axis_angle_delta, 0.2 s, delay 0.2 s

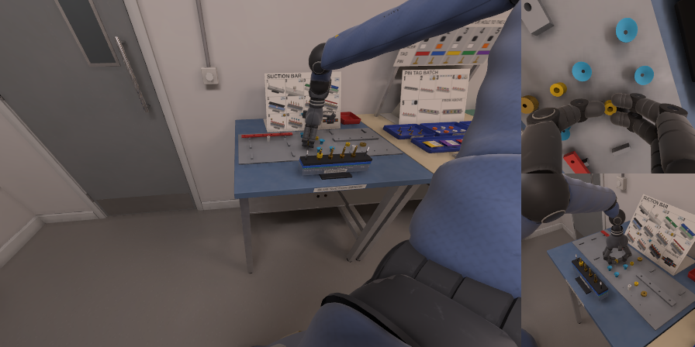R 679 -600 9, 0 -1 -100, -63 77 0, 8, tips 0 -16 158, 15 14 160, -15 14 159. Base. Camera 131 -47 428, 69 -36 -63, -47 -88 0

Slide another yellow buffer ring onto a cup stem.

position: -2.2 0.7 3.1; rotation: 0.02 0.01 1.00 3.7; gripper: 0.4; thumb: 0.0 0.1 -0.1; index: 0.0 -0.1 -0.1; middle: 0.0 -0.1 -0.1
